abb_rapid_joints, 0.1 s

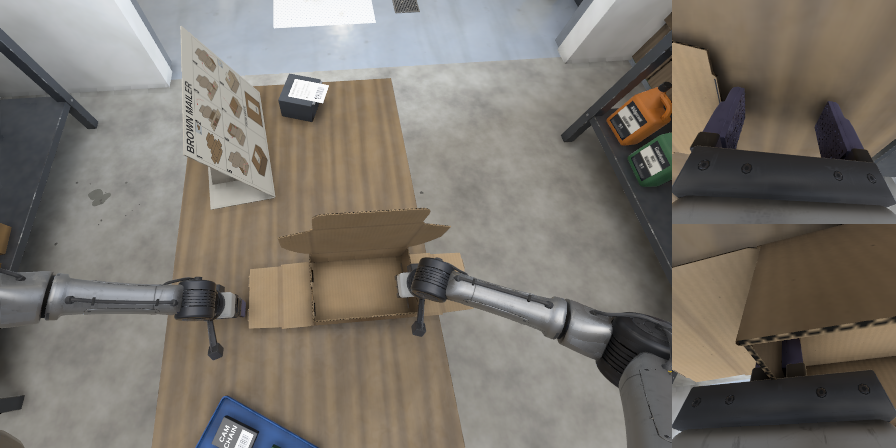R joints 40 42 -87 105 40 -67 64, 374 -179 826, 9 5 -99, -13 99 4, 3. L joints 59 54 -122 113 41 -51 90, 291 288 819, 0 0 -100, -12 99 0, 74. Torso joints 493. Base. Head 3 68. Camera 217 3 1618, 38 2 -93, 6 -100 0
T_ROB_R: MoveAbsJ [39.7,41.9,-87.0,104.8,40.4,-66.8,63.9], vmax, fine, tool0;
T_ROB_R: g_MoveTo 2.6;
T_ROB_L: MoveAbsJ [59.2,54.4,-121.8,112.8,40.6,-50.9,89.6], vmax, fine, tool0;
T_ROB_L: g_MoveTo 74.1;
Set_torso [493.4];
Set_base [0.0,0.0,0.0];
Set_head [3.3,67.8];

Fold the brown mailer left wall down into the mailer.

T_ROB_R: MoveAbsJ [39.0,41.9,-87.1,104.5,39.4,-65.8,64.3], vmax, fine, tool0;
T_ROB_R: g_MoveTo 0.3;
T_ROB_L: MoveAbsJ [58.7,53.3,-121.2,113.1,40.3,-52.1,90.8], vmax, fine, tool0;
Set_base [0.1,0.0,0.0];
